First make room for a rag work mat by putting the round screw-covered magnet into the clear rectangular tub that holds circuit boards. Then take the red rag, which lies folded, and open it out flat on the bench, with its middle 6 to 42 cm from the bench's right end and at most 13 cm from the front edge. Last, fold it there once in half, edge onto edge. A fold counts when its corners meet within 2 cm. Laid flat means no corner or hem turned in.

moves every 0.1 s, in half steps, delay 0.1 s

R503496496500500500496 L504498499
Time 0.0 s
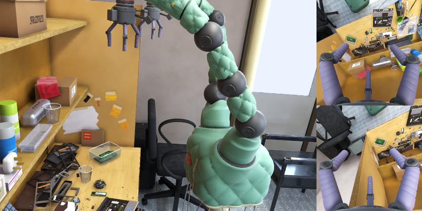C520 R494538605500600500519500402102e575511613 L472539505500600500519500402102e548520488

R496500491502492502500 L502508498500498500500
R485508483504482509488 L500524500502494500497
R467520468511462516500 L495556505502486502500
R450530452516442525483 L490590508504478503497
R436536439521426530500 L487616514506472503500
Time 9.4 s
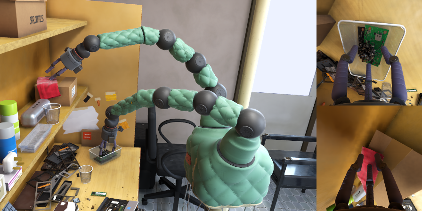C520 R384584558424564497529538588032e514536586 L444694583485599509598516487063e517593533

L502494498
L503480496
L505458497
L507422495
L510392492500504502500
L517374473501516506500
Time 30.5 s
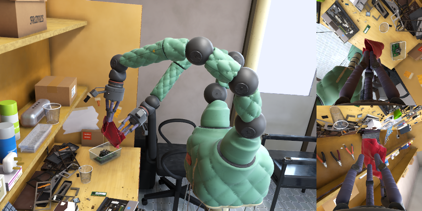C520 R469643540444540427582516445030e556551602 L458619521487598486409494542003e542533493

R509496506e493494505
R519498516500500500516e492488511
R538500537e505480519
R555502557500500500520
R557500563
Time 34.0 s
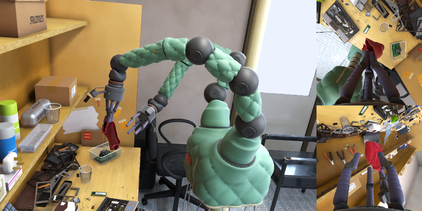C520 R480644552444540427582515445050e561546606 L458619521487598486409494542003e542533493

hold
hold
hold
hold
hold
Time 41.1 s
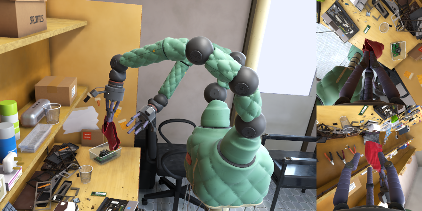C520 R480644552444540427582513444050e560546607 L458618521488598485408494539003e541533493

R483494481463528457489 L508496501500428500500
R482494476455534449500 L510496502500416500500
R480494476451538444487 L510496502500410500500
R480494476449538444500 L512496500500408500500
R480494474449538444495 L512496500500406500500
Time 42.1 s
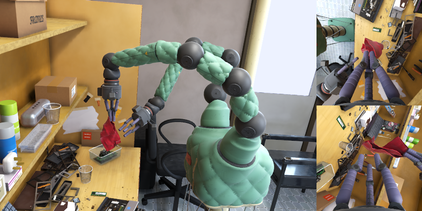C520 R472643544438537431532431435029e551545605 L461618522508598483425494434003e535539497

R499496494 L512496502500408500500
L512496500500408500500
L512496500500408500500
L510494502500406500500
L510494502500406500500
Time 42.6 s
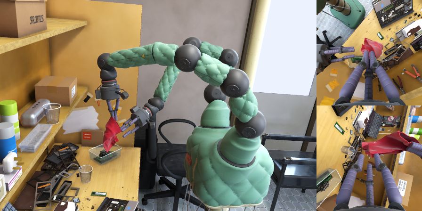C520 R471643543438537431522424439029e549545605 L463618523517598492488494401003e533541496

L510496502500406500500
L512496502500406500500
L512496502500406500500
L510494500500410500500
L508496499500424500500
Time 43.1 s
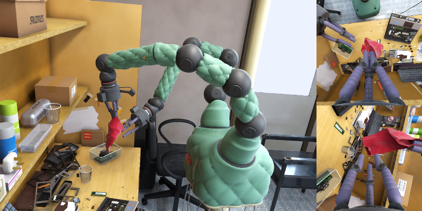C520 R471643543438537431522424439029e549545605 L464618523519598503546494412003e534540492

L508496499502442500500
L504496499502466500500
L504496499
L504498499500494500500
hold
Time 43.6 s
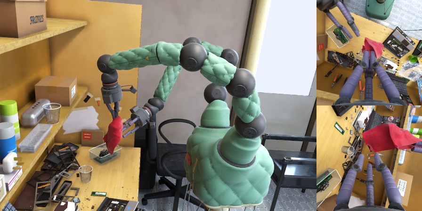C520 R471643543438537431522424439029e549545605 L465617523517598511576494436003e537539489

hold
hold
hold
hold
hold
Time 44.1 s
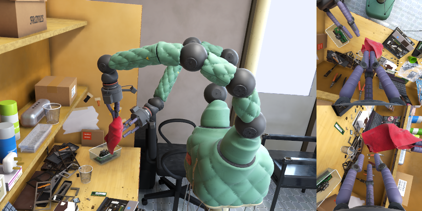C520 R471643543438537431522424439029e549545605 L465617523516598510577494436003e537538489

hold
hold
hold
hold
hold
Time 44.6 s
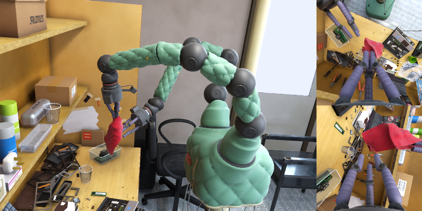C520 R471643543438537431522424439029e549545605 L465617523516598510577494436003e537538489

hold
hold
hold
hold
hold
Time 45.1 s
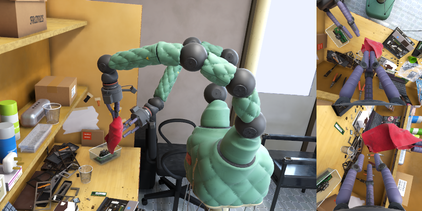C520 R471643543438537431522424439029e549545605 L465617523516598510577494436003e537538489

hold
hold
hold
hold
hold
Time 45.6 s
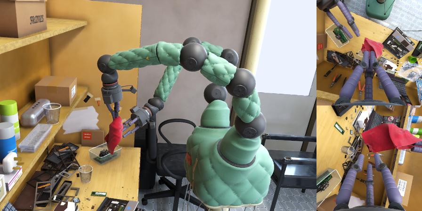C520 R471643543438537431522424439029e549545605 L465617523516598510577494436003e537538489

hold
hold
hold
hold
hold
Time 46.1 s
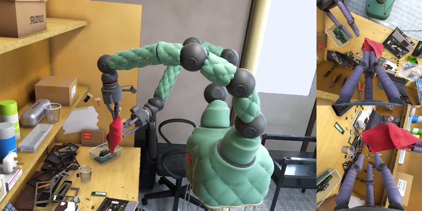C520 R471643543438537431522424439029e549545605 L465617523516598510577494436003e537538489

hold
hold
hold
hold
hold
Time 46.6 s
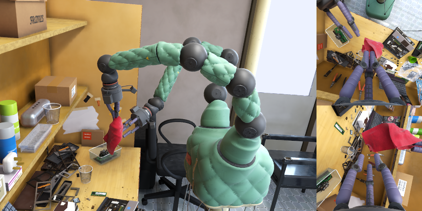C520 R471643543438537431522424439029e549545605 L465617523516598510577494436003e537538489

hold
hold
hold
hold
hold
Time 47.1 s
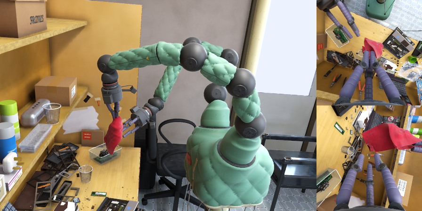C520 R471643543438537431522424439029e549545605 L465617523516598510577494436003e537538489

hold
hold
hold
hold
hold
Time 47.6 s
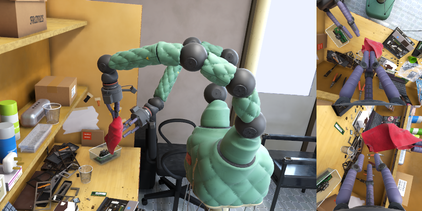C520 R471643543438537431522424439029e549545605 L465617523516598510577494436003e537538489

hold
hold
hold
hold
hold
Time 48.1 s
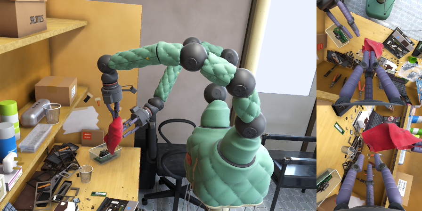C520 R471643543438537431522424439029e549545605 L465617523516598510577494436003e537538489

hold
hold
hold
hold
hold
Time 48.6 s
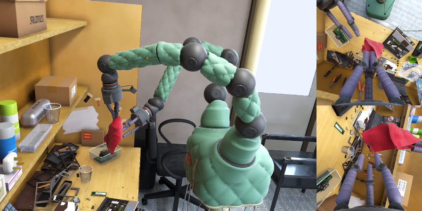C520 R471643543438537431522424439029e549545605 L465617523516598510577494436003e537538489

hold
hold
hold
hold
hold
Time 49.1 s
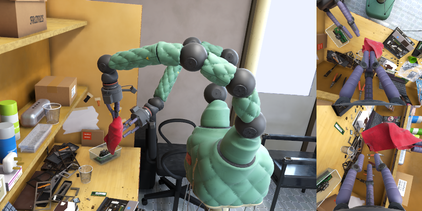C520 R471643543438537431522424439029e549545605 L465617523516598510577494436003e537538489

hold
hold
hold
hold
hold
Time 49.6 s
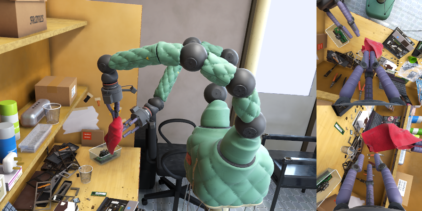C520 R471643543438537431522424439029e549545605 L465617523516598510577494436003e537538489

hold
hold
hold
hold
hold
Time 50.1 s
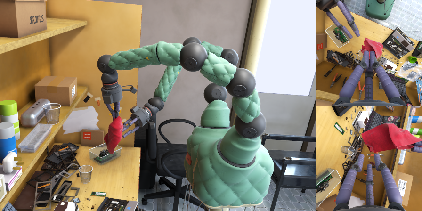C520 R471643543438537431522424439029e549545605 L465617523516598510577494436003e537538489

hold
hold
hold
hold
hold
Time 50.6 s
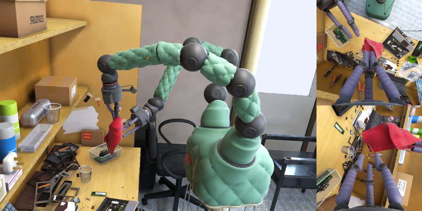C520 R471643543438537431522424439029e549545605 L465617523516598510577494436003e537538489

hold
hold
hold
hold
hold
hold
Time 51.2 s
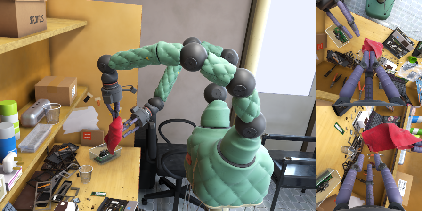C520 R471643543438537431522424439029e549545605 L465617523516598510577494436003e537538489

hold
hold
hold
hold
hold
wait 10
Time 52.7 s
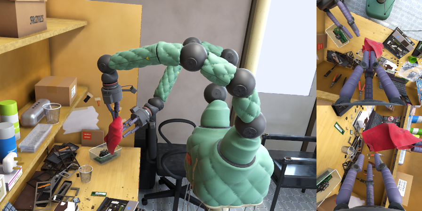C520 R471643543438537431522424439029e549545605 L465617523516598510577494436003e537538489

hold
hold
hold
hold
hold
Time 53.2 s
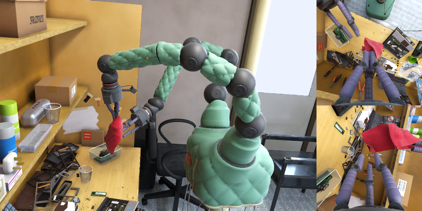C520 R471643543438537431522424439029e549545605 L465617523516598510577494436003e537538489

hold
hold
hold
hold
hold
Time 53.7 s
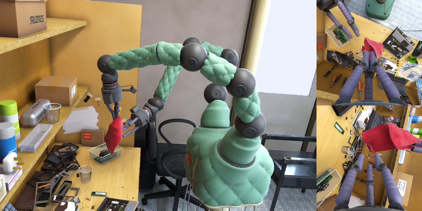C520 R471643543438537431522424439029e549545605 L465617523516598510577494436003e537538489

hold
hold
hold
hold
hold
